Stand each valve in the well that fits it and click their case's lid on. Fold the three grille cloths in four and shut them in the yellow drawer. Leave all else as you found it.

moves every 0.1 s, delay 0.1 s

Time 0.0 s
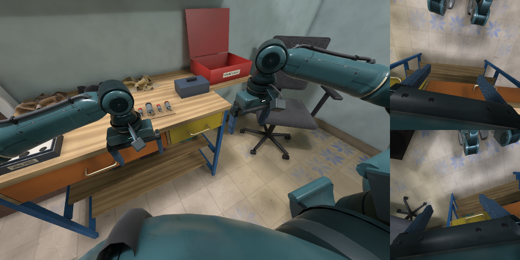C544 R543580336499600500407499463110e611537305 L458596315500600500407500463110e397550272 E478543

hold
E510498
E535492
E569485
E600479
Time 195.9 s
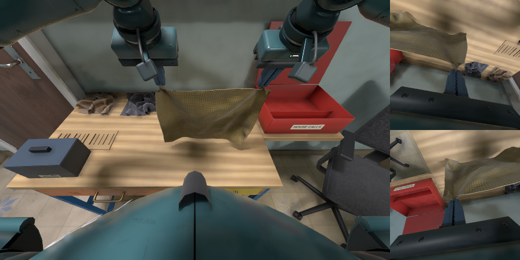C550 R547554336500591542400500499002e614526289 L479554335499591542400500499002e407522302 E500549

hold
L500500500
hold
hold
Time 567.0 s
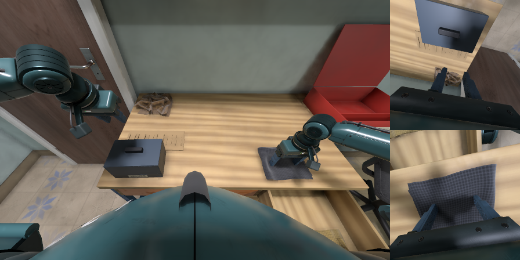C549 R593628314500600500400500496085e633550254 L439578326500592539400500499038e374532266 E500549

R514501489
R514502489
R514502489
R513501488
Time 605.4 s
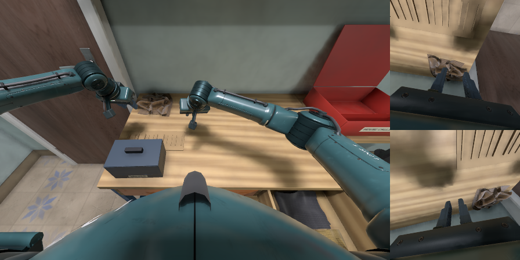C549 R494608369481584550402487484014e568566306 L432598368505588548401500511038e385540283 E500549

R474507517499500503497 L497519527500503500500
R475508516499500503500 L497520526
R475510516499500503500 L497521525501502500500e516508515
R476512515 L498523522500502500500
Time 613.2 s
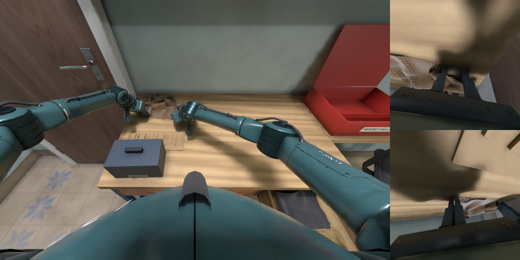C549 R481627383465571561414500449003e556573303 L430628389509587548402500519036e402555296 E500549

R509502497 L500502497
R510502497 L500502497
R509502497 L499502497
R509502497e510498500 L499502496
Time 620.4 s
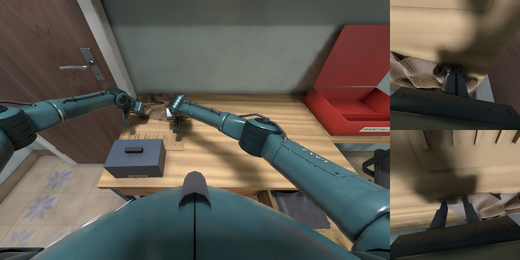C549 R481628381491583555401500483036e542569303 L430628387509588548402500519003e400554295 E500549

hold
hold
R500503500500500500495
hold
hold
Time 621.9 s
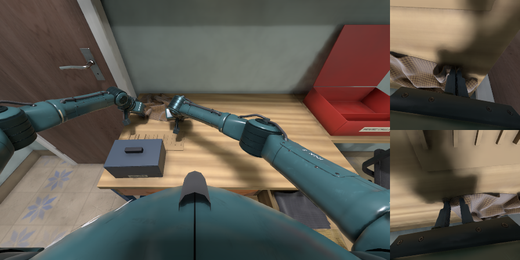C549 R481628381490583555401500483022e542570303 L430628387509588548402500519003e400554295 E500549

hold
hold
hold
R501503500499500500496
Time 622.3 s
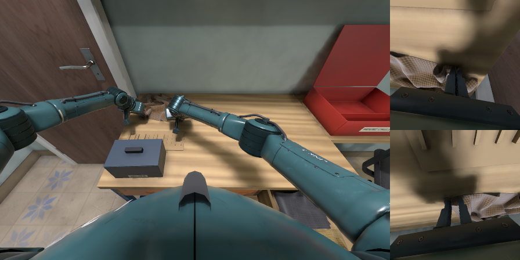C549 R481628381491583555401500484018e542569303 L430628387509588548402500519003e400554295 E500549

hold
hold
hold
R500503500500500499495
hold
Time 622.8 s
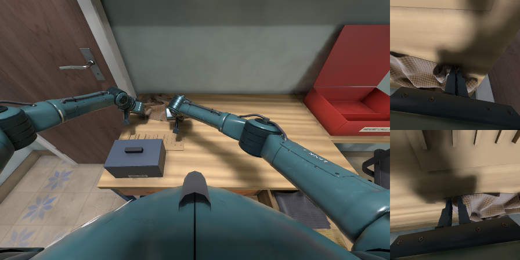C549 R481628381491583555401500484010e542569303 L430628387509588548402500519003e400554295 E500549

hold
hold
R500503500499500500497
hold
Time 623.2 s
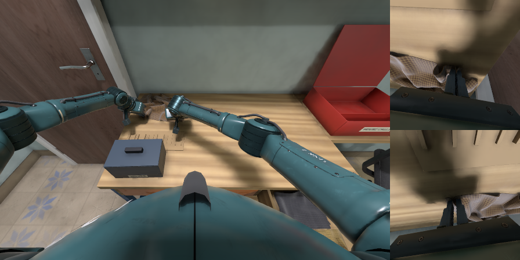C549 R481628381491583555401500484003e542569303 L430628387509588548402500519003e400554295 E500549

R500503500500500500505
hold
R501503500499500500495
hold
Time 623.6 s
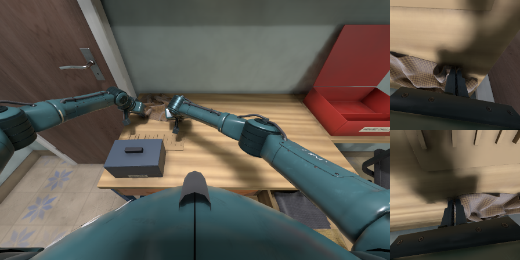C549 R481628381491583555401500483002e542569303 L430628387509588548402500519003e400554295 E500549

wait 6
R501502500 L500501500
R501500500 L500499500
R503497499 L501496499
R505492499499501500500 L502492499500499500500
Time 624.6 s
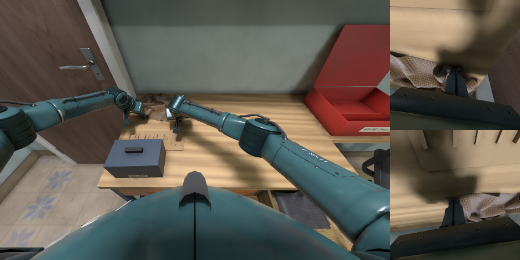C549 R481628381491584554401500483002e543569303 L430628387509588547402500519003e400553295 E500549

R506487499499502500500 L502487499500498500500
R507484498499502500500e510492506 L502484498500497500500
R508484498499502500500 L503483497
R510484498499502499500 L504484497500498499500
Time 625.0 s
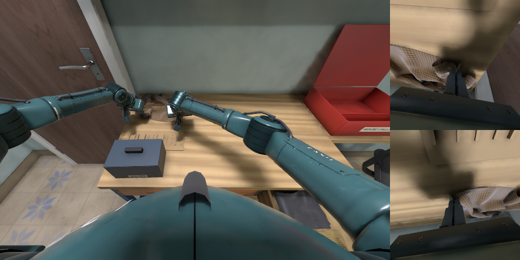C549 R484622380492584553401500486002e547567305 L431622386507588548401500516003e398550294 E500549

R511485497498502499500 L505485497500497500500
R512485498498502500500 L506485495500497500500
R514486498499502500500 L508487493500497500500
R515488498499503500500 L509487494500497500500
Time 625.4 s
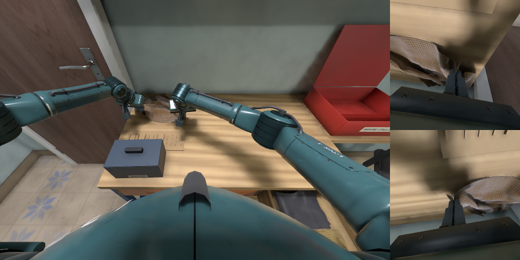C549 R489615379494585552401500489002e553565306 L433616384506588548401500512003e396547293 E500549

R516488498499503500500 L510488493500497500500
R516488498499503500500 L510487493500497500500
R515488498499502500500 L510487493500497500500
R515488498499502500500 L509488493499497500500
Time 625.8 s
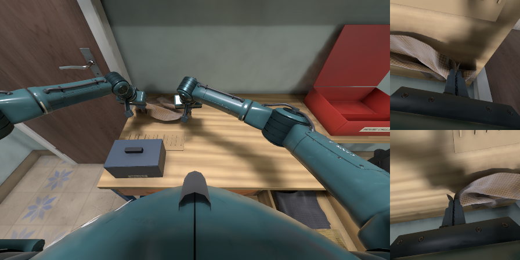C549 R496610378496586551400500493002e560564307 L437610381504588548400500508003e395545293 E500549

R515488498499503499500 L509488493499497500500e501491502
R515488498498503499500e512492502 L510487493500496500500
R515488498498502500500 L510488493500497500500
R515489498499502500500 L509489493500497500500
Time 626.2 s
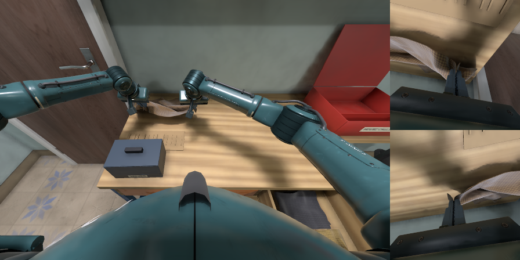C549 R502604377498587549400500496002e565561308 L442604378501588548400500503003e395541294 E500549

R512491499499502500500 L507491494
R509493499499502500500 L506492496500498500500
R506495499 L504495498
L503498499
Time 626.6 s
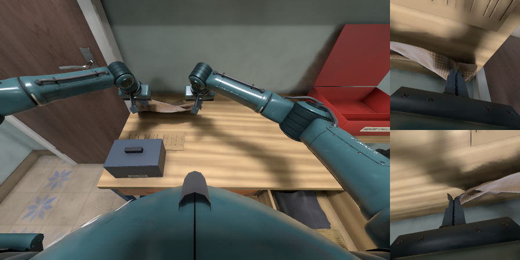C549 R507600376499588548400500499002e569560308 L445600376500588548400500500003e396540294 E500549

R501499500
L500500500
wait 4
R500501500
hold
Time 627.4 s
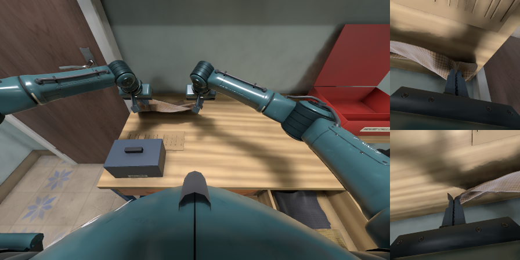C549 R507600376499588548400500499002e569560308 L445600376500588548400500500003e396540294 E500549

hold
hold
R502500499 L501499499
R504500498 L503499499
R508499498 L508499498
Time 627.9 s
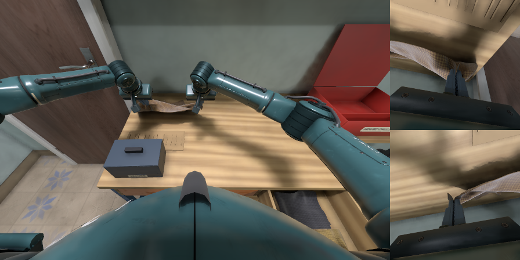C549 R508600376499588548400500499002e570560307 L445600375500588548400500500003e396540294 E500549

R513499497 L513499497
R519499495 L518499495
R523498494 L522498494
R525498494 L524498493
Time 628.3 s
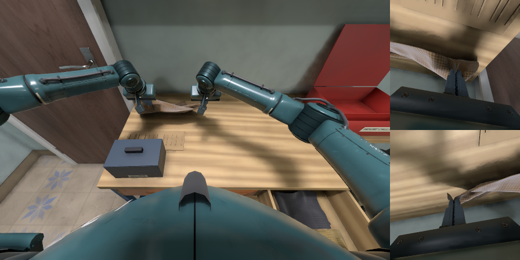C549 R515600374499588548400500499002e577561306 L452599374500588548400500500003e399540296 E500549

R526498494 L524497493e510496507
R526498493e525497492 L524498493e512496508
R526498493 L525497493e514497509
R526498493 L525497492
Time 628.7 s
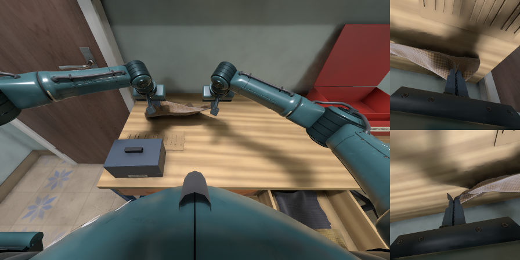C549 R526598371499587548400500499002e588560302 L462598371500588548400500500003e404538300 E500549

R526498493 L524498491
R525497492 L524498490
R524498490499501500500 L523498489499500500500
R524499487498501500500 L522498487498500499500
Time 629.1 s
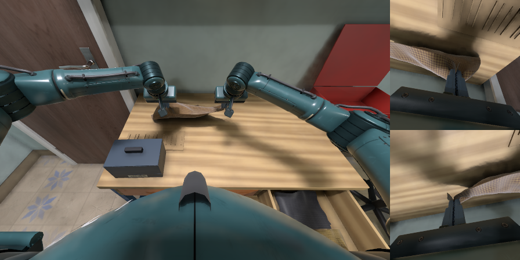C549 R537597368499588548400500499002e598560297 L473597367499588548400500500003e409538303 E500549

R523499486498500499500 L522498485498500500500
R523498485498500499500 L521498485498500500500
R523498485497500500500 L521497485498499500500e513495506
R523498486 L521498484498500500500
